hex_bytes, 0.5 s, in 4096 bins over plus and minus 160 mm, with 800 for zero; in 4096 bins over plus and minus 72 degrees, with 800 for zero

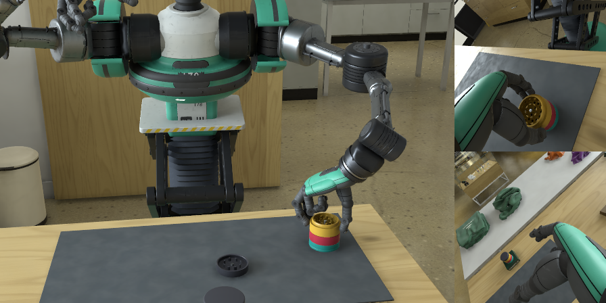R -215 135 1022, 69 52 -49, -67 22 -71, 96, tips 15 -12 123, 24 105 124, 6 106 125, -10 40 66, -22 39 60. L 185 541 996, 1 100 0, 86 -1 -51, 58, tips 15 -7 124, 24 -80 125, 6 -81 124, -10 -42 56, -22 -41 52. Camera 590, 0 36 93, 100 1 0

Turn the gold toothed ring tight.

8018018008008008000008008008008008008008008008008008008008008008007F47F37FF7FD8041BF28880187C80080076780780076380D80280C8487FB809835
